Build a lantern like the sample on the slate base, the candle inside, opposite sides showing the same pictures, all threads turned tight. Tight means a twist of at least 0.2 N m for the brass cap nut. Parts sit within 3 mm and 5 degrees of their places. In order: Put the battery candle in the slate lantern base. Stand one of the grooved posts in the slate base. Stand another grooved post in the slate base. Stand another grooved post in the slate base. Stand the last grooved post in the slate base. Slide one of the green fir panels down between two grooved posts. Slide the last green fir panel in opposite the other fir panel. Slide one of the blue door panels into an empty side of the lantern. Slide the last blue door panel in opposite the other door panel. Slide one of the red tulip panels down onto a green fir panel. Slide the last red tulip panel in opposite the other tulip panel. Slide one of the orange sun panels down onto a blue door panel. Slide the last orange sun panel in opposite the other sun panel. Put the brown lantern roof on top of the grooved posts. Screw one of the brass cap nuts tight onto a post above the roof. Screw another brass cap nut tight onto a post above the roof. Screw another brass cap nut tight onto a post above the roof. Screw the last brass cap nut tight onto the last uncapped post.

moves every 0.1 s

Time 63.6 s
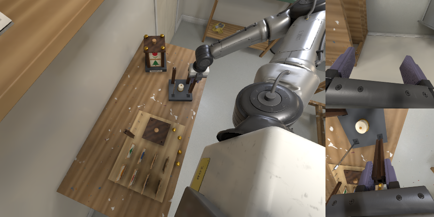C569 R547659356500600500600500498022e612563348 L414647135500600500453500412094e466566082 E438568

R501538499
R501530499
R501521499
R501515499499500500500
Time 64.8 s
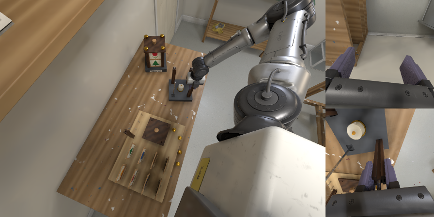C569 R547676355500600500600500498022e602569355 L414647135500600500453500412094e466566082 E438568

hold
R500500500
hold
hold
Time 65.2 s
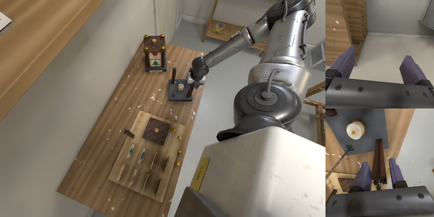C569 R548676355500600500600500498038e602569355 L414647135500600500453500412094e466566082 E438568

R500500500
hold
hold
R499486499500501500511
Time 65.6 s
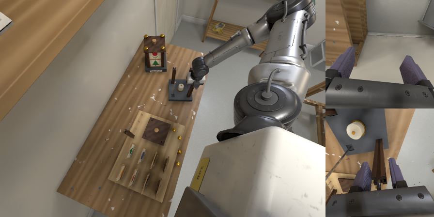C569 R548675355500600500600500498038e602569355 L414647135500600500453500412094e466566082 E438568

R497471498500502500500
R491458494500503500500
R484454488500503500500
R476456482500504500500
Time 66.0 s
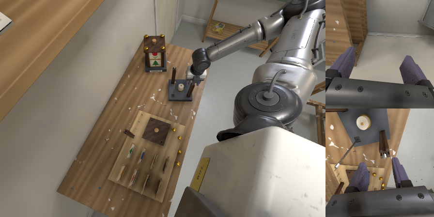C569 R544660353500600500600500494049e608564350 L414647135500600500453500412094e466566082 E438568

R469462477500504500500
R463470472499504500500
R459477469500503500500
R457484468500503500500
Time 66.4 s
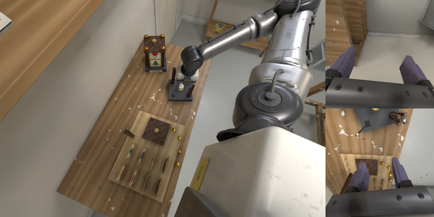C569 R528646340500600500599500488049e603566354 L414647135500600500453500412094e466566082 E438568

R455489467500504500500
R455494467499504500500
R455498466499504500500e439517520
R455501466500504500500
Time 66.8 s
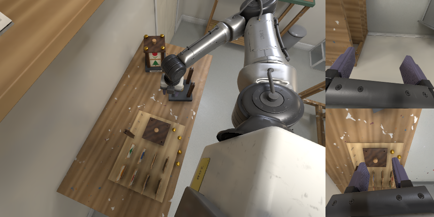C569 R509644327500600500598500482049e581574363 L414647135500600500453500412094e466566082 E438568

R454502467500504500500
R456506466500504500500
R456508467500504500500
R456509467500503500500e435518495
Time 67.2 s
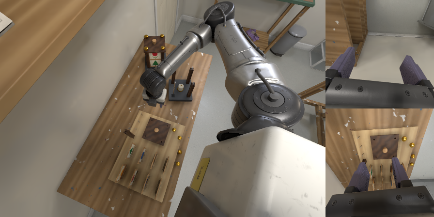C569 R493646315500600500597500477049e553582366 L414647135500600500453500412094e466566082 E438568

R456511467500503500500e437516491
R457513468500504500500e440516486
R457515468500504501500e444517482
R457517468500504501500
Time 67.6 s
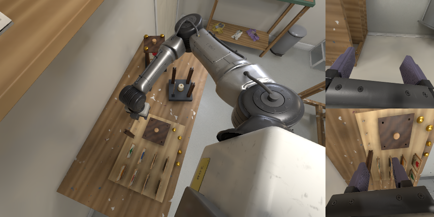C569 R472652300500600500596500472049e528589361 L414647135500600500453500412094e466566082 E438568

R458519468500503500500
R459521469500503500500
R462523472500504501500
R470524478
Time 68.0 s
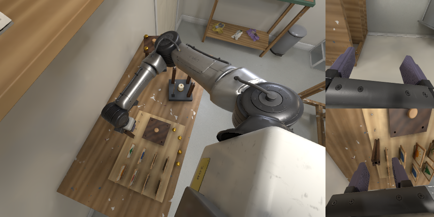C569 R456661287500600500594500467049e509597350 L414647135500600500453500412094e466566082 E438568

R480522486500502500500
R491514494
hold
hold
